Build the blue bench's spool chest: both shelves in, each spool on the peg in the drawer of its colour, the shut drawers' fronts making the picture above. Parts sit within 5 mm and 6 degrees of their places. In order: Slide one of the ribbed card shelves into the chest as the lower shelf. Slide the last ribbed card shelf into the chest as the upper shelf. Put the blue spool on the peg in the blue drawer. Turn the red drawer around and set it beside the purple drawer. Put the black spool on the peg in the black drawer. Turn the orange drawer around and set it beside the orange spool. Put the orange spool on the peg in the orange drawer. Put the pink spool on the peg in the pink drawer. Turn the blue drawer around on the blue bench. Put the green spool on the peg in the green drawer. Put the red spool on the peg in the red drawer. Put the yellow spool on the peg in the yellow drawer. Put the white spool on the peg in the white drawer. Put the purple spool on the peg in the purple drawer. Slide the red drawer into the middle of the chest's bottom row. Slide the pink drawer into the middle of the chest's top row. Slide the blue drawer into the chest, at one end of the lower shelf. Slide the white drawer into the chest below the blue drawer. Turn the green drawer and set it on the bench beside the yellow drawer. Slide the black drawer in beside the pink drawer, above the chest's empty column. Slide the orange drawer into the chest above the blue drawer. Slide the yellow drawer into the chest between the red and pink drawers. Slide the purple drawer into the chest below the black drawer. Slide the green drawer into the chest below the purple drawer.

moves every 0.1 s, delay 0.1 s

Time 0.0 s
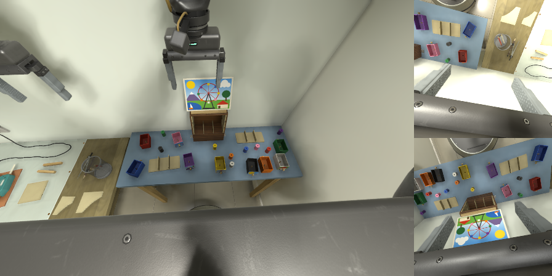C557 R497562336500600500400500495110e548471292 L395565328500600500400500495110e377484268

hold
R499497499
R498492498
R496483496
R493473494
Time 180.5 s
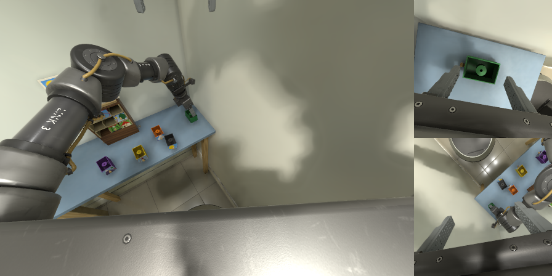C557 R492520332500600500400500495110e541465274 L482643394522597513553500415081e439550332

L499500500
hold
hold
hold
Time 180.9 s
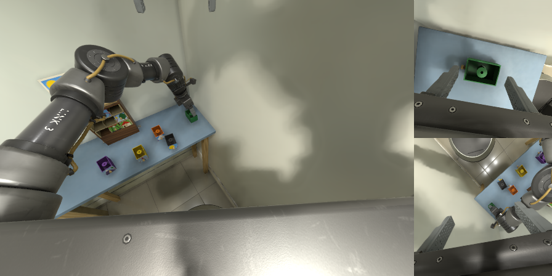C557 R492520332500600500400500495110e541465274 L482643394522596514552500415084e440551332

hold
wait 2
L500504500
L500509500
L500515500
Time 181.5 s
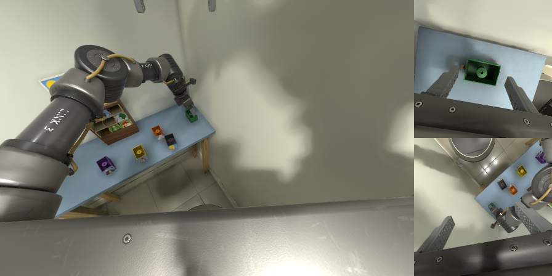C557 R492520332500600500400500495110e541465274 L482644394522596514552500415084e440551332

L500518500
L500515500
L500510500500499500483e502513499
L500504500
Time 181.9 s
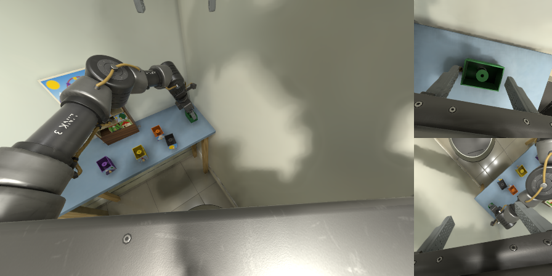C557 R492520332500600500400500495110e541465274 L482650394522597514552500415084e442556332

L499502500500500500500
hold
hold
hold
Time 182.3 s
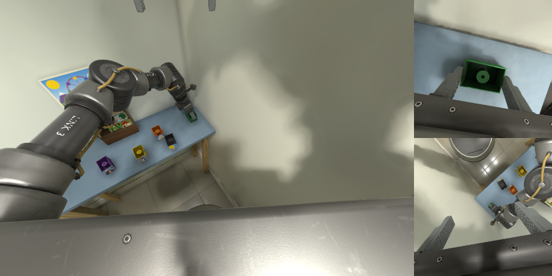C557 R492520332500600500400500495110e541465274 L482652394522597514553500415069e442558331

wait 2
L500496500
L500491500
L500482500
L500475499
L497469497500497500500
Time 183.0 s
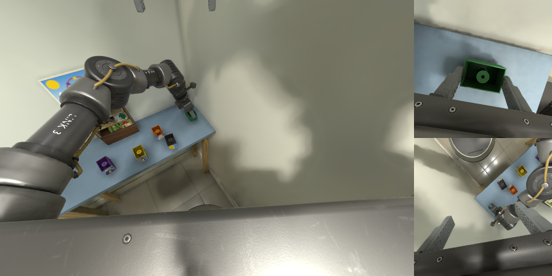C557 R492520332500600500400500495110e541465274 L482648394522596514553500415069e441555332

L493470494499493500500
L484476488499486500500
L477483482500479500500
L469489477500473500500
